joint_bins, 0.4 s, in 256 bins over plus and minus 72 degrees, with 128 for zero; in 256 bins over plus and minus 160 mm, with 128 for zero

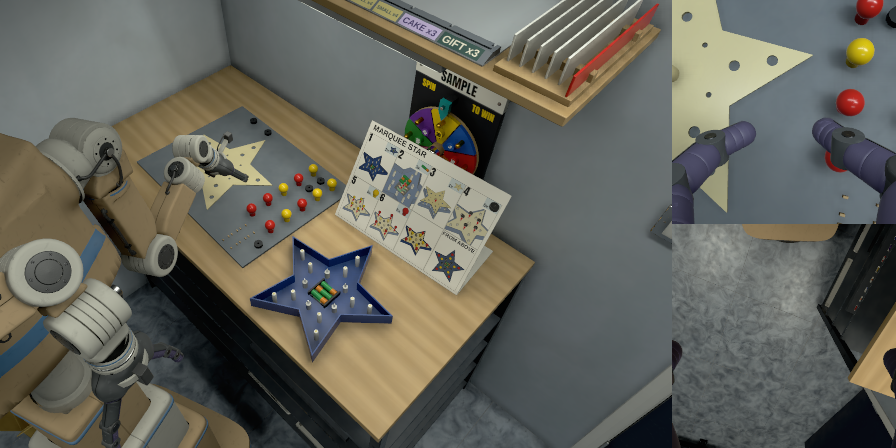R joints 128 -8 -99 78 -84 40 85, 347 -20 417, 0 0 -100, 0 100 0, 126, tips 0 -74 146, 0 74 147. L joints 10 -6 96 121 6 -81 69, 40 660 126, 6 54 -84, 99 -12 0, 36, tips 0 26 146, 0 -26 146. Torso joints 680. Base. Camera 704 -166 1158, -25 58 -77, 91 41 1

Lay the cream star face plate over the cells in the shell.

128 128 128 128 128 128 128 255 128 128 128 128 128 128 135 143 157 123 129 123 112 73 128 128 128 128 128 128 128 128 128 128
